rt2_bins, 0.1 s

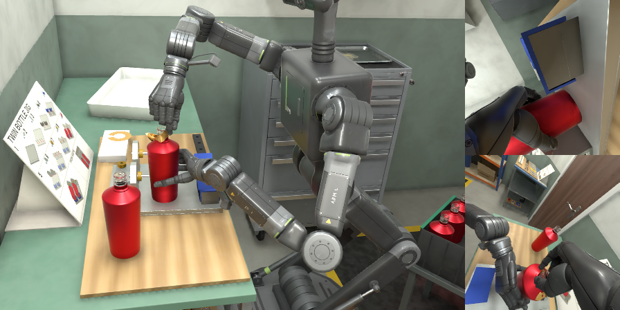R 447 61 247, 0 0 -100, 47 88 0, 6, tips 15 32 124, 16 62 126, 6 44 74, -10 40 66, -22 39 60. L 475 50 96, 91 -25 -33, 28 96 2, 69, tips 15 -1 125, 21 -86 126, 4 -85 126, -12 -85 122, -27 -101 104. Base. Camera 554 1194 762, -21 -86 -46, -98 21 5

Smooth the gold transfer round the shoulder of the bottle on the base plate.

0 128 127 128 128 128 128 239 128 128 128 128 128 128 128 128 128 128 128 128 128 128 128 128 128 128 128 128 128 110 128 128 128 128 128 128 128 128 128 128 128 128 128 128 128 128 128 128
